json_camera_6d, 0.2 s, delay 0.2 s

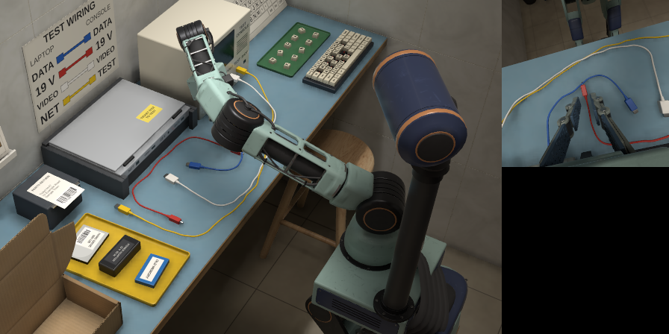R -66 -95 2097, 28 81 51, -48 58 -66, 25. Base. Camera 1412, 4 -74 -68
{"arm": {"position": [-0.066, -0.095, 2.097], "rotation": [0.831, 0.065, -0.552, -0.482, 0.580, -0.657], "gripper": 0.025}, "base": [0.000, 0.000, 0.000]}

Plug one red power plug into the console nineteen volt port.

{"arm": {"position": [-0.055, -0.068, 2.115], "rotation": [0.827, 0.069, -0.558, -0.489, 0.577, -0.654], "gripper": 0.022}, "base": [0.000, 0.000, 0.000]}
